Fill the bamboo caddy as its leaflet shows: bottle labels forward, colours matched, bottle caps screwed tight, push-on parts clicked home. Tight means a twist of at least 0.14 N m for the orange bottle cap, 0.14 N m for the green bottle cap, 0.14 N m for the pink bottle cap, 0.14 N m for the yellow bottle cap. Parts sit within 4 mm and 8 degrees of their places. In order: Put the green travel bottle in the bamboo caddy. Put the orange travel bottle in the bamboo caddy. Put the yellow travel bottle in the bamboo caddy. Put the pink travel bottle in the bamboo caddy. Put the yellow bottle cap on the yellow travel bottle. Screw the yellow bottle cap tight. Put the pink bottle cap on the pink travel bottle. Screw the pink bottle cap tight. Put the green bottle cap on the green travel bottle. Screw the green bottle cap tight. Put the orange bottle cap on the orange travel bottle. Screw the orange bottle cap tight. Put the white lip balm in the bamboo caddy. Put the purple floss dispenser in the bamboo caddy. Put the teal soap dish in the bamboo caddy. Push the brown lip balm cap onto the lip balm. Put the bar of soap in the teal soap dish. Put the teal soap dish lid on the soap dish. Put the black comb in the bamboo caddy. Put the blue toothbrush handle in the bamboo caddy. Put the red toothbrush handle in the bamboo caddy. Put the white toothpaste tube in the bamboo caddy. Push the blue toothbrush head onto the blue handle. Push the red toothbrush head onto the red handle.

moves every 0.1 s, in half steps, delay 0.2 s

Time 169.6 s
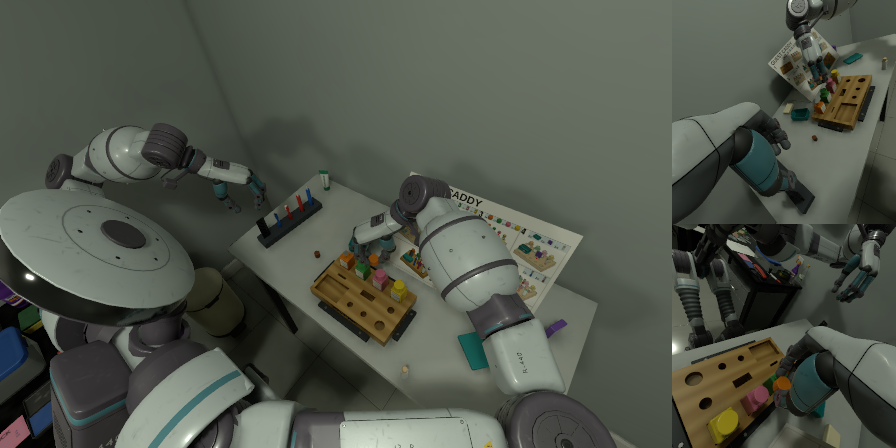C548 R496672377501600500401501512019t522537653i533577654m509576654e552631276 L414645409500600500403500475038t522471653i533413655m509413655e282621433

R449514533502480501500e490506565
R476506515502490501500
hold
hold
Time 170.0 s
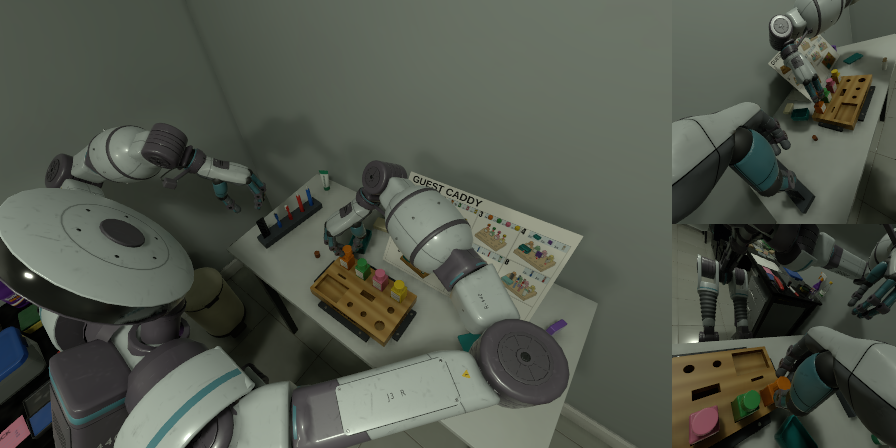C548 R481675387501600500400501492019t522537653i533577654m509576654e550632292 L414645409500600500403500475038t522471653i533413655m509413655e281621433

hold
R501506503
R502510504
R502514504499500502500
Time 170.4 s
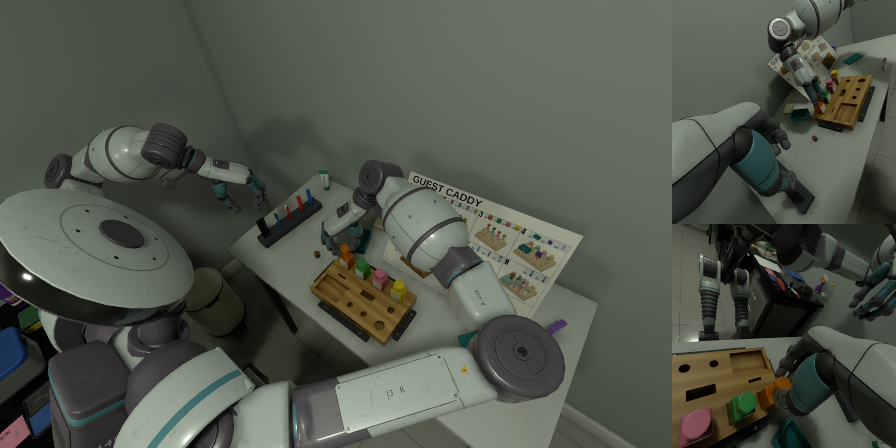C548 R481675386500600500400500491019t522537653i533577654m509576654e550632292 L414645409500600500403500475038t522471653i533413655m509413655e281621433

R502516504
R502516501
R500512500
R500506500t500514496
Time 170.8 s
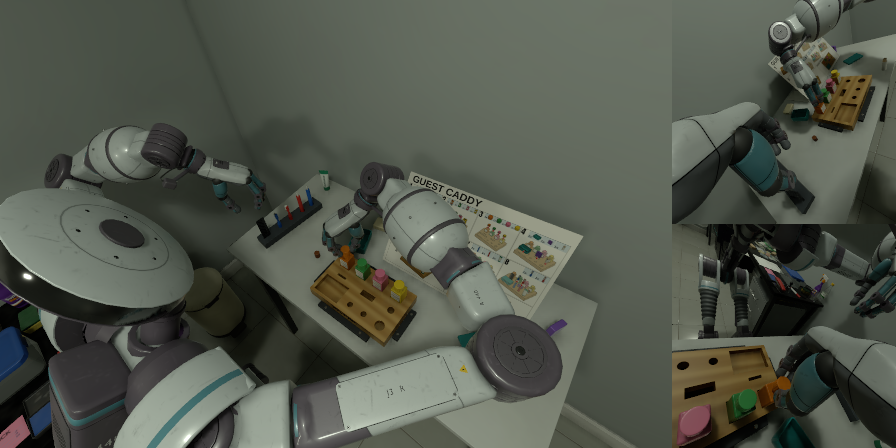C548 R482678387499600499400499491019t522537653i533577654m509576654e550634293 L414645409500600500403500475038t522471653i533413655m509413655e281621433

R500504500500504500500
R500504500500520500500
R502504501500540500500e507494461
R502504501500566500500
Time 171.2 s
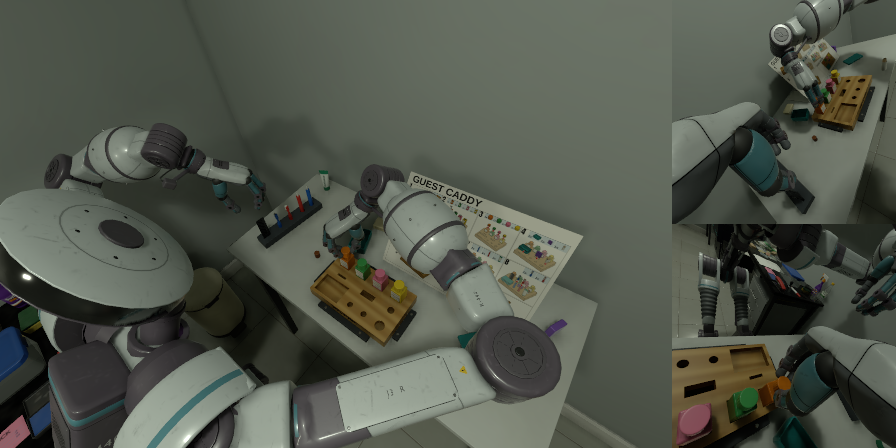C548 R481679387499600499400499493019t521537653i533576654m509576654e550634291 L413645409500600500403500475038t522471653i533413655m509413655e281621433

R503504499500588500500e510478413
R503506499502594501500
R503504499502592501500
R503504499502586501500e500470431
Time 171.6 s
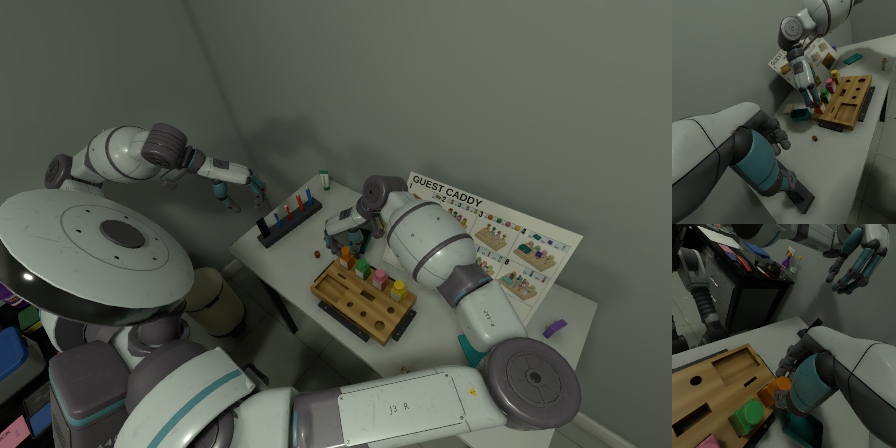C548 R482679387500600499409500541019t521537653i533576654m509576654e552630277 L414645409500600500403500475038t522471653i533413655m509413655e281621433

R503504499503580499500
R503504499503576499500
R501504498503574499500
R501504498503572499500
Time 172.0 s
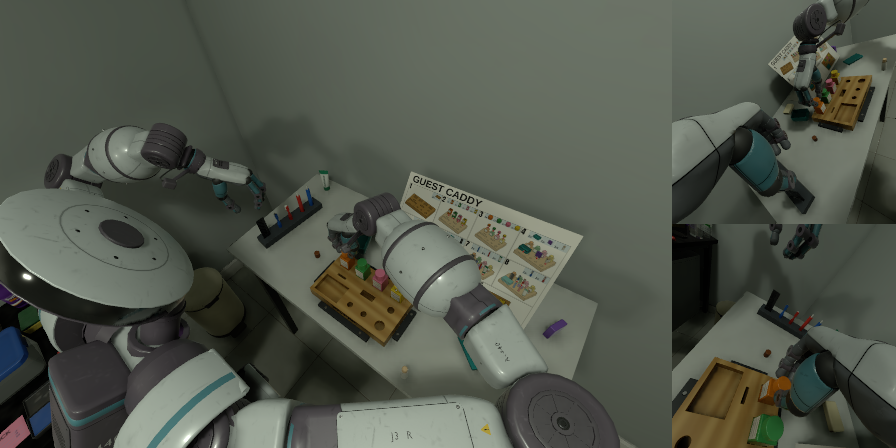C548 R482679387499600499442500581019t521537653i533576654m509576654e552625268 L413645409500600500403500475038t522471653i533413655m509413655e281621433

R501506498503572499500
R500506500502576501500
R500506500500580500500
R502506501501586498500
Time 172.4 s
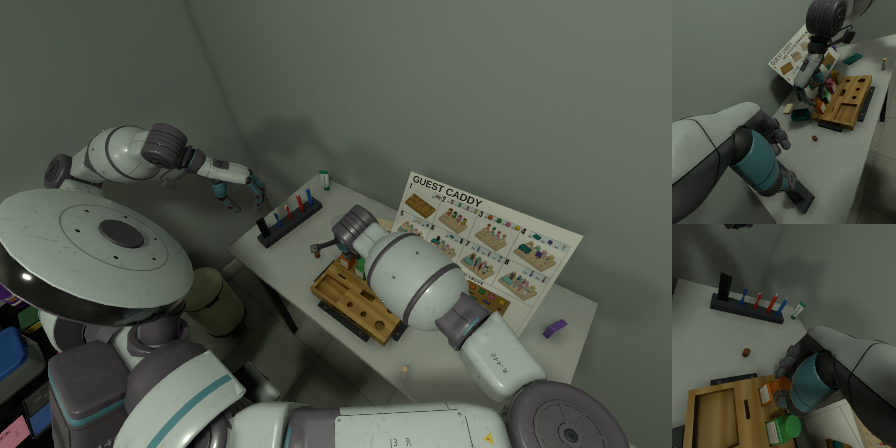C548 R482679387499600500489499599018t521537653i533576654m509576654e552623266 L413645409500600500403500475038t522471653i533413655m509413655e281621433

R502506501499592497500e492474595
R500506500499596497500
R500504500498600499500e479472630
R500506500498602499500e468470632
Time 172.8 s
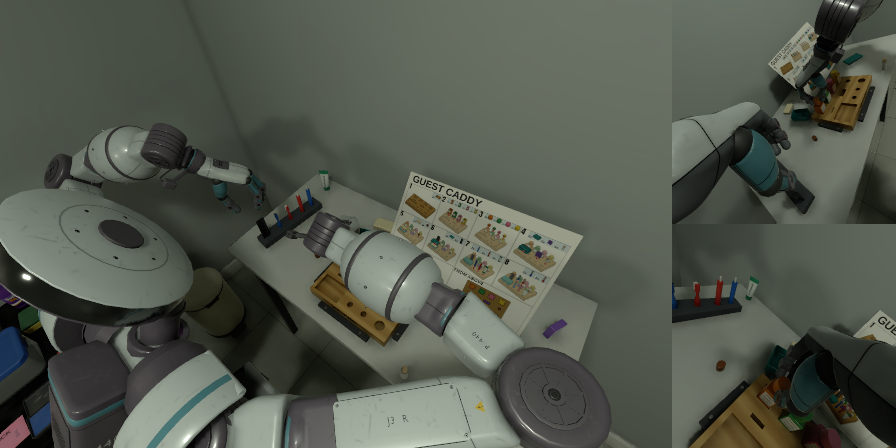C548 R482679387498600502547499588019t521537653i533576654m509576654e551620278 L413645409500600500403500475038t522471653i533413655m509413655e281621433

R500506500497602498500e449424632
R497506501495600497500e430374619
R498504499496602495500e425378606
R498502499497602498500e426404590
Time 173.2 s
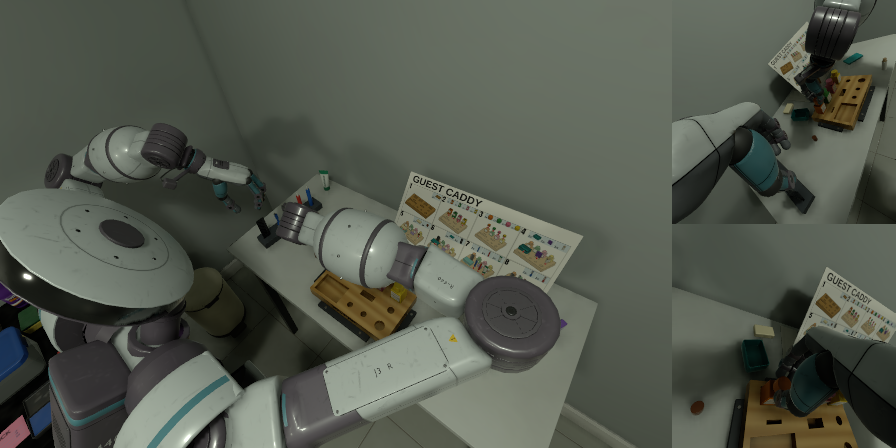C548 R482680387499600503596501529018t521537653i533576654m509576654e542605308 L414645409500600500403500475038t522471653i533413655m509413655e282621433

R500504500497602498500e432418573
R503504499497582498500e445442554 L503500499
R500502500497550498500
R496504499497526501500e461450519
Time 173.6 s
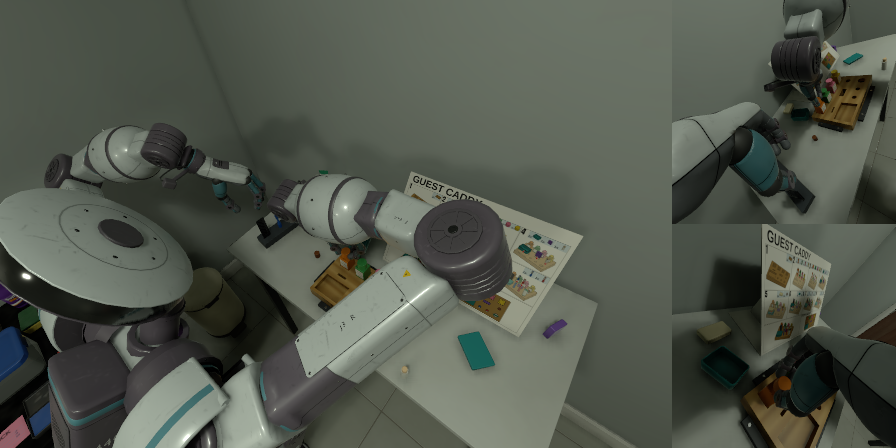C548 R482680386501600502592500460018t521537653i533576654m509576654e529588322 L413645409500600500403500475038t522471653i533413655m509413655e282621433

R498504499499518502500e423390514
R500500500500518500500e408376511
R502500501500518500500e421408510
R503502499500512500500
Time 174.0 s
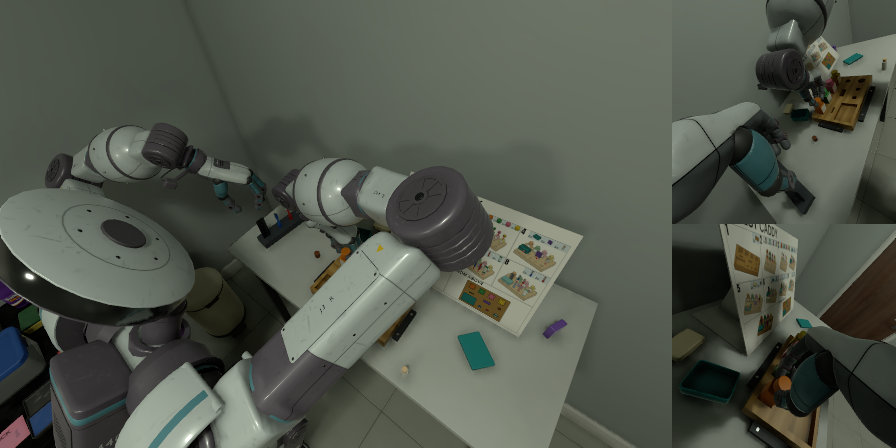C548 R482680386501600501582499443018t521537653i533576654m509576654e516571325 L414645409500600500403500475038t522471653i533413655m509413655e282621433

Re482482502
hold
hold
hold
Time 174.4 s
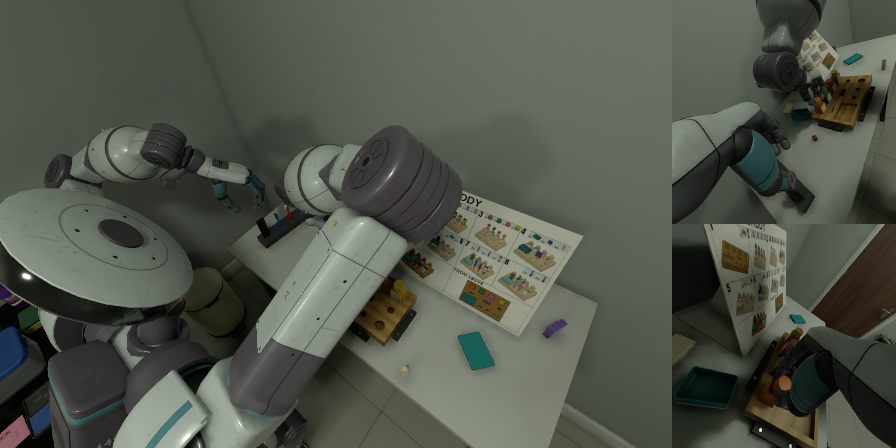C548 R482680386501600501578499437018t520537653i533576654m509576654e510565326 L414645409500600500403500475038t522471653i533413655m509413655e281621433

R499500502t501511497i499494498m500495498
R502498501t500504499i500498499m500498499
Rt500499500i500501500m500501500
hold
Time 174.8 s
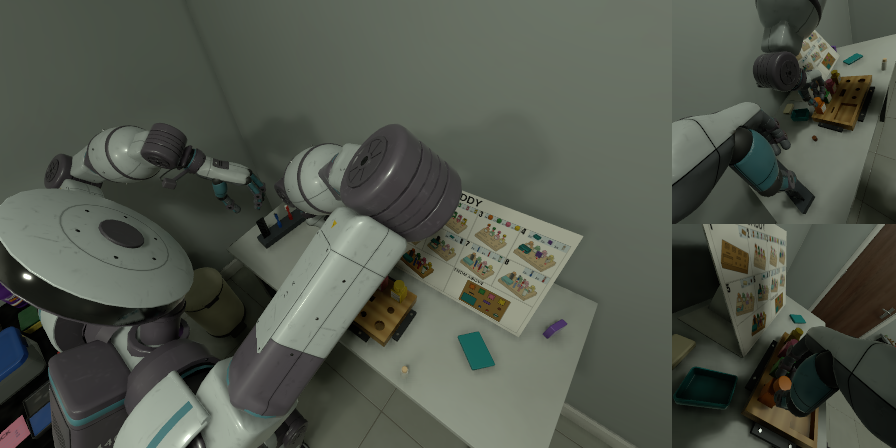C548 R482680386501600501578499437018t520537653i533576654m509576654e510565326 L413645409500600500403500475038t522471653i533413655m509413655e281621433

Ri500501500m500501500
R499498502500498500500t500499500i500501500m500501500
R499494502499480502500t500498500i500503500m500503500e527522489
R501490503499460502500t500493500i500508500m500508500e560550475
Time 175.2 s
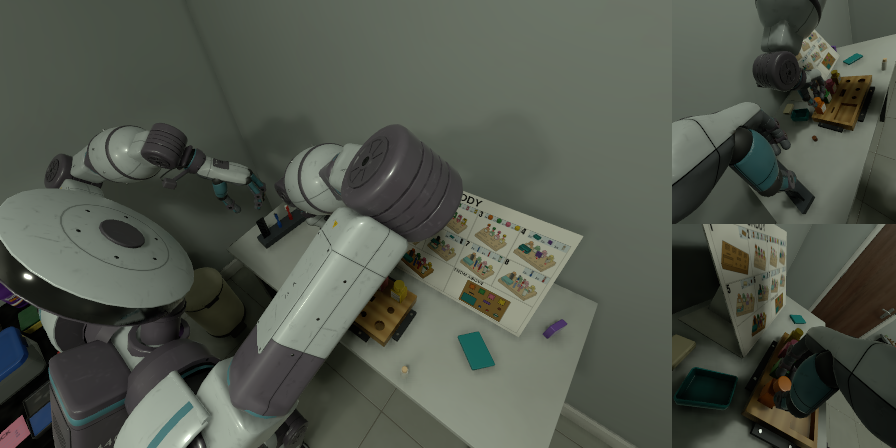C548 R482680386501600501578499438023t520535653i534578654m509578654e510565325 L414645409500600500403500475038t522471653i533413655m509413655e281621433

R502494501499434502500t501493500e585578463
R503498499500414500500t501496500e582572449
R501500498500404500500t501500500e579570435
R498500499502402501500e572558421
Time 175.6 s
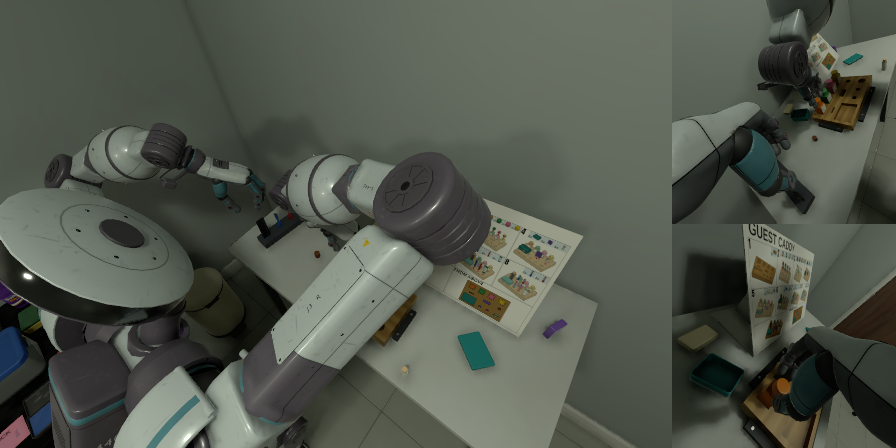C548 R482678387500600500594500467036t521529653i534585654m509585654e520573321 L414645409500600500403500475038t522471653i533413655m509413655e281621433

R498500499502400501500e575572408
R498500499503400499500e581594396
R501502498503402499500
R504502498503402502500
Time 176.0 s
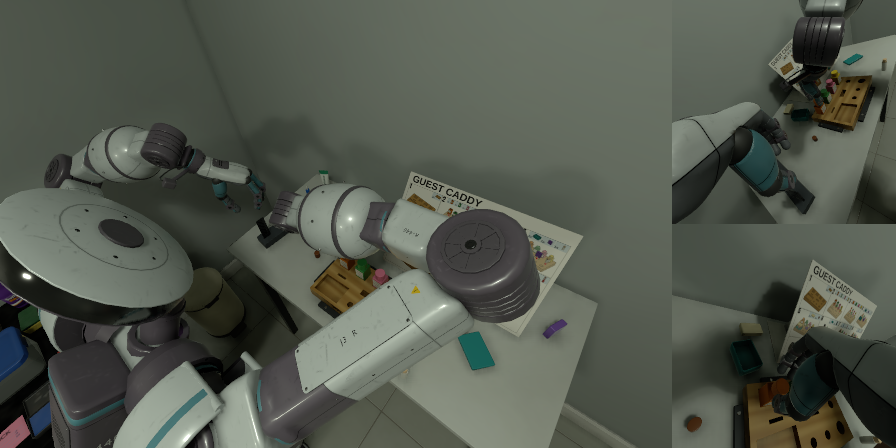C548 R481678387501600499590500543036t521529653i534586654m509586654e539591302 L413645409500600500403500475038t522471653i533413655m509413655e281621433

R501498498503402502500e541552369
R499498497503402502500
R501500498502406501500e520538393
R503500499501414503500
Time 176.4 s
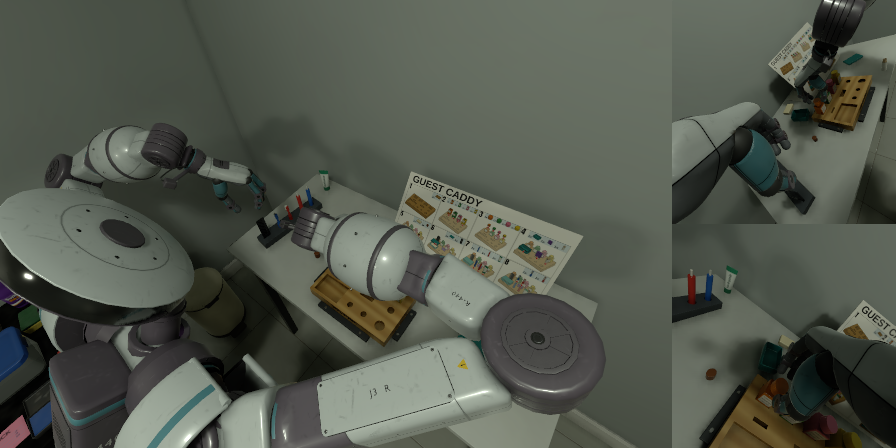C548 R481678387501600499542500591036t521529653i534586654m509586654e547603279 L413645409500600500403500475038t522471653i533413655m509413655e281621433

R502500501502420504500
R502498501502426504500e505522456
R500500500501430503500
R500498500501432503500
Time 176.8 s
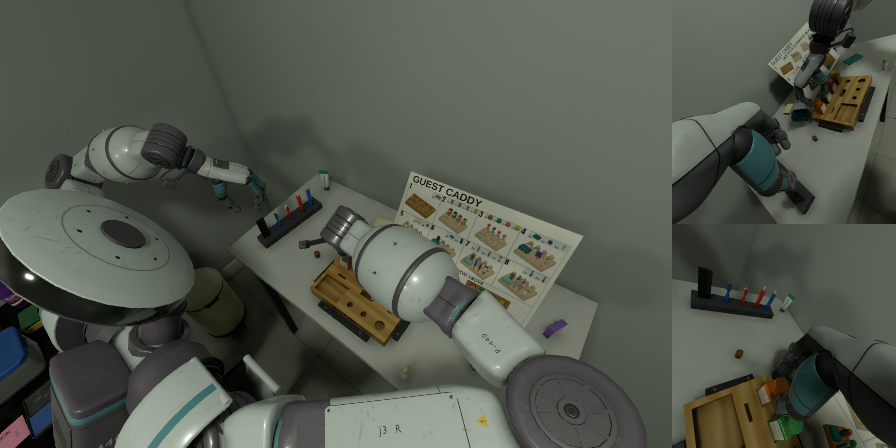C548 R482678387502600500486500599036t521529653i534586654m509586654e549608266 L414645409500600500403500475038t522471653i533413655m509413655e281621433

R501500503501432503500
R502500501501432503500
R502502501499430502500
R499500502499426502500
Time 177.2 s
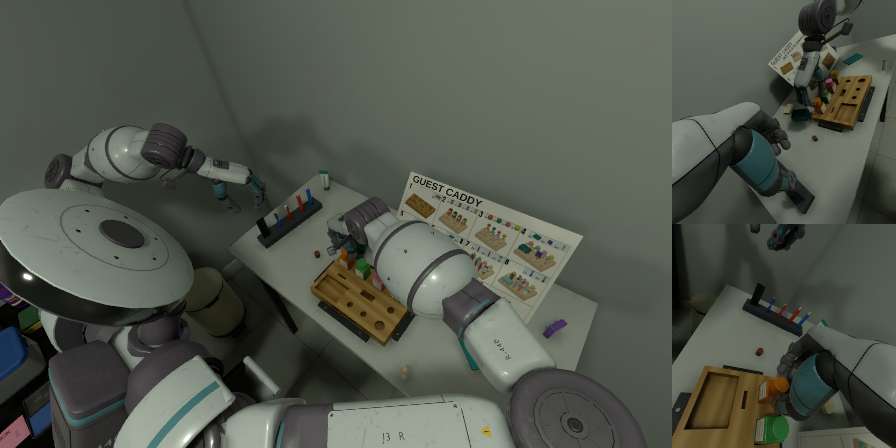C548 R482678387501600501442500581036t521529653i534586654m509586654e550613267 L414645409500600500403500475038t522471653i533413655m509413655e281621433

R498500503499418502500
R499500502499410502500e501534575
R499502502497404501500
R498500503497402501500e489516603
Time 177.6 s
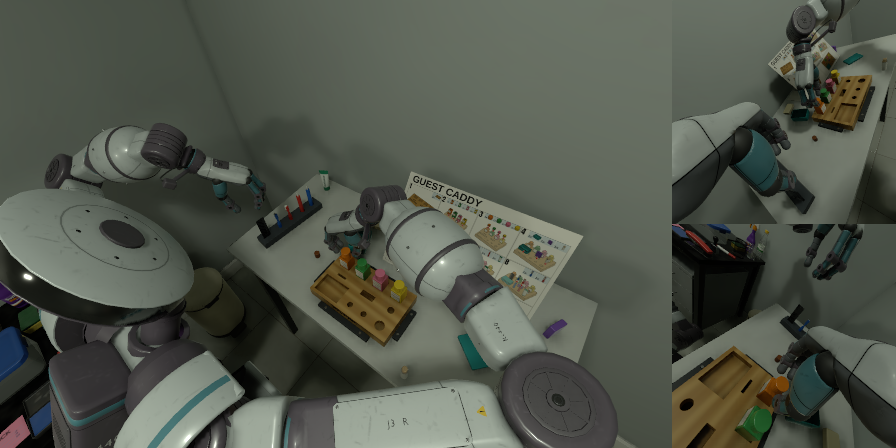C548 R482678387501600502407500537036t521529653i534586654m509586654e551622277 L414645409500600500403500475038t522471653i533413655m509413655e281621433

R498502503496402499500
R498500503497402498500e477508610
R499500502497400498500e474504605
R497500501497400498500e470498600
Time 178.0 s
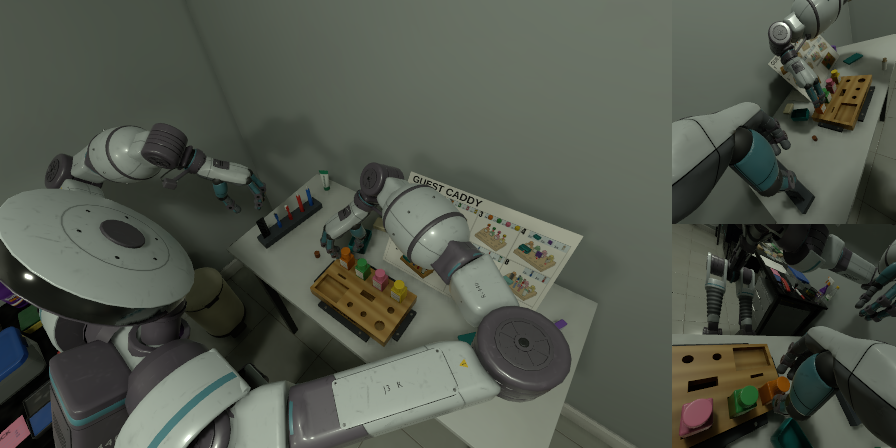C548 R482678387500600502402500478036t521529653i534586654m509586654e550625292 L414645409500600500403500475038t522471653i533413655m509413655e282621433

R497500501497402498500e468494592
R496500502497402498500e466468581
R496500502499408497500e462432568
R499498502499426497500e462412549 Le498500499
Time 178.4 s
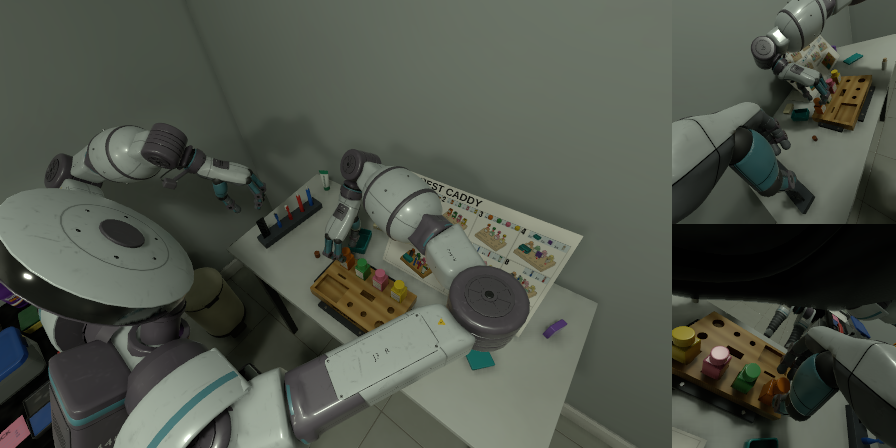C548 R482678387499600501439501421036t521529653i534586654m509586654e544625311 L414645409500600500403500475038t522471653i533413655m509413655e282621433

R498498499498450496500e468422534
R499498497498474496500
R500498500
hold
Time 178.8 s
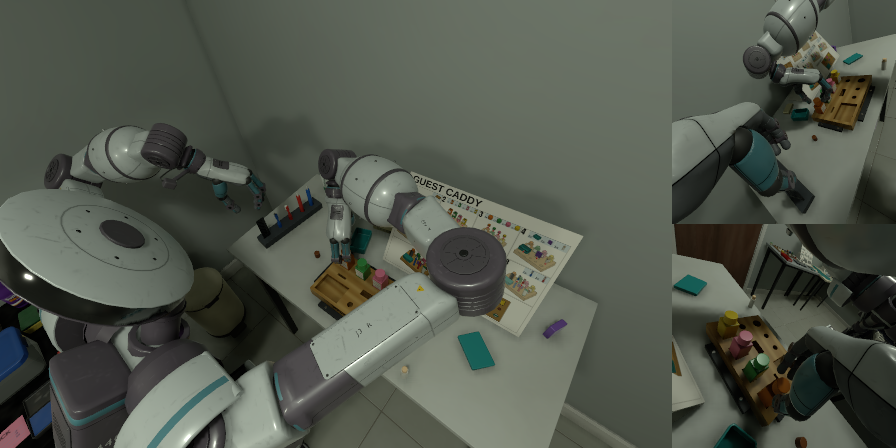C548 R482678387500600500482500402036t521529653i534586654m509586654e537610321 L413645409500600500403500475038t522471653i533413655m509413655e281621433

hold
R499506502t500502500i500498500m500498500e496490502
R499510502499500502500t500505500i500494500m500494500e496482499
R499510502t500509500i500491500m500491500e493480503
